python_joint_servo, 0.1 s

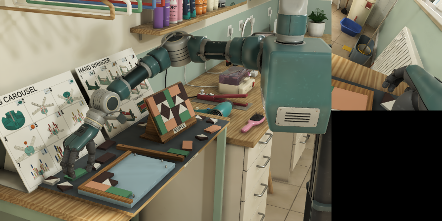R joints 87 28 -111 79 94 -26 -4, 631 13 953, 4 7 -100, 60 79 7, 47, tips 15 16 124, 23 78 125, 7 78 125, -10 41 66, -21 39 59. Torso joints 787. Base. Camera 246 1249 1609, 10 -93 -34, -99 -11 1
arm.servo_j([1.515, 0.489, -1.935, 1.381, 1.648, -0.458, -0.063])
arm.gripper.move(0.047)
arm.move_thumb(0.015, 0.016, 0.124)
arm.move_index(0.023, 0.078, 0.125)
arm.move_middle(0.007, 0.078, 0.125)
arm.move_ring(-0.010, 0.041, 0.066)
arm.move_little(-0.021, 0.039, 0.059)
torso.move(0.787)
base.move(0.000, 0.000, 0.000)

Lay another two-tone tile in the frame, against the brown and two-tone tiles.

arm.servo_j([1.508, 0.377, -1.926, 1.181, 1.717, -0.534, -0.089])
arm.move_ring(-0.010, 0.041, 0.065)
